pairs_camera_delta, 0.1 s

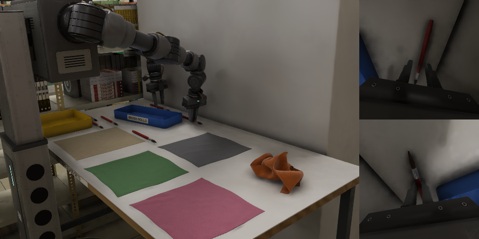R 63 -6 1722, -8 86 51, -83 22 -50, 14. L -114 -94 1966, 11 93 34, 79 -29 54, 34. Base. Camera 514, -4 -96 -29

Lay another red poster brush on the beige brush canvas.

R: position x=+1 y=+1 z=+0 rotation rx=+0.0 ry=+0.2 rz=+0.0 grip=-4 | L: position x=-2 y=-1 z=+8 rotation rx=+0.0 ry=+0.0 rz=+0.1
